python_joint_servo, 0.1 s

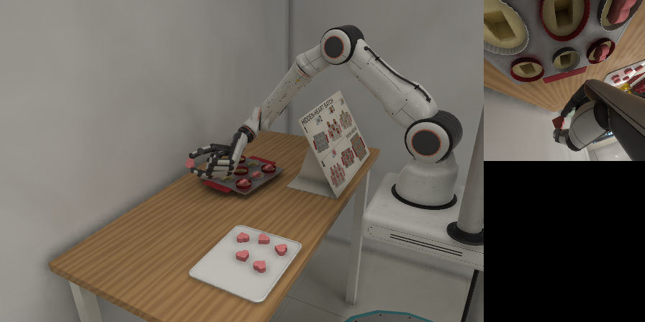R joints 10 46 93 58 77 71, 769 135 996, 71 70 3, -45 49 -75, 17, tips 21 37 177, 22 90 178, 9 62 97, -15 58 87, -31 57 78. Torso joints 581. Base. Camera -13 1084 1558, 48 -77 -42, -86 -51 -4
arm.servo_j([0.171, 0.800, 1.621, 1.008, 1.345, 1.244])
arm.gripper.move(0.017)
arm.move_thumb(0.021, 0.037, 0.177)
arm.move_index(0.022, 0.090, 0.178)
arm.move_middle(0.009, 0.062, 0.097)
arm.move_ring(-0.015, 0.058, 0.087)
arm.move_little(-0.031, 0.057, 0.078)
torso.move(0.581)
base.move(0.000, 0.000, 0.000)

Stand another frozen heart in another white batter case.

arm.servo_j([0.198, 0.768, 1.659, 1.067, 1.286, 1.491])
arm.gripper.move(0.002)
arm.move_thumb(0.022, 0.041, 0.176)
arm.move_index(0.022, 0.086, 0.177)
arm.move_ring(-0.015, 0.058, 0.086)
arm.move_little(-0.030, 0.057, 0.078)
